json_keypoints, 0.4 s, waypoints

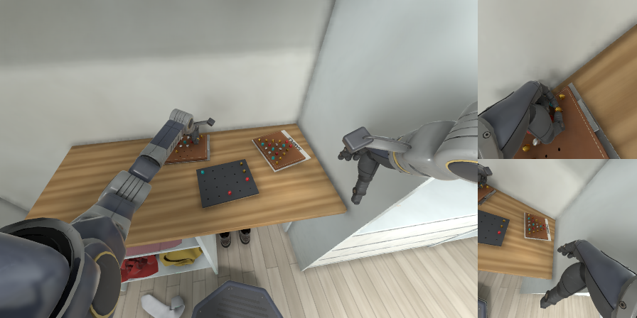R 390 -181 297, 0 0 -100, 100 2 0, 96, tips 15 -12 123, 21 106 124, 4 106 125, -13 107 122, -28 104 102. L 702 340 23, 0 0 -100, -95 -31 0, 2, tips 17 -34 106, 19 -57 108, 7 -45 63, -10 -43 55, -22 -42 51. Base. Camera 111 15 620, 65 13 -75, 19 -98 0
{"right": {"points": [390.0, -181.1, 417.0, 331.8, -181.7, 297.1, 447.8, -179.7, 296.9], "thumb": [14.9, -12.1, 123.1], "index": [21.1, 105.7, 124.2], "middle": [3.9, 106.3, 125.3], "ring": [-12.5, 106.7, 121.6], "little": [-28.2, 104.4, 102.2]}, "left": {"points": [701.7, 339.9, 142.9, 691.3, 336.4, 22.9, 712.1, 343.0, 22.9], "thumb": [17.4, -34.3, 105.9], "index": [18.5, -57.4, 107.8], "middle": [6.7, -44.8, 63.0], "ring": [-9.9, -43.3, 55.5], "little": [-21.9, -42.0, 50.9]}, "base": [0.0, 0.0, 0.000]}

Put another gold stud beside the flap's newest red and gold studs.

{"right": {"points": [390.1, -180.6, 417.0, 331.9, -182.1, 297.1, 447.8, -180.1, 296.9]}, "left": {"points": [701.6, 339.7, 134.9, 692.2, 336.6, 14.9, 711.2, 342.8, 14.9], "thumb": [17.9, -38.7, 103.9], "index": [19.1, -52.5, 104.6], "middle": [6.7, -44.8, 63.6], "ring": [-10.1, -42.7, 56.0], "little": [-21.2, -41.3, 50.9]}, "base": [-0.7, -0.1, 0.000]}
